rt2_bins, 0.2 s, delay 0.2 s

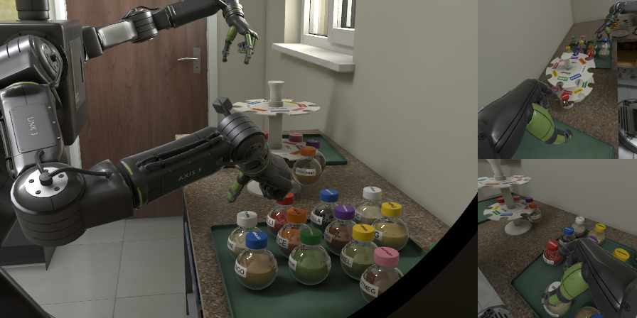R 451 -236 140, -19 54 -82, 94 34 0, 60, tips 15 -4 124, 15 97 126, 6 44 74, -10 40 66, -21 39 60. L 512 378 340, -26 -22 -94, -64 77 0, 48, tips 15 -4 124, 15 -89 126, 7 -43 74, -10 -40 66, -22 -39 59. Base. Camera 264 -1141 489, 16 94 -29, 99 -17 0

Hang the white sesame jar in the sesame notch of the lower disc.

0 126 124 124 128 128 128 95 128 128 128 128 128 128 128 128 128 128 128 128 128 128 128 128 128 128 128 128 128 129 128 128 128 128 128 128 128 128 128 128 128 128 128 128 128 128 128 128
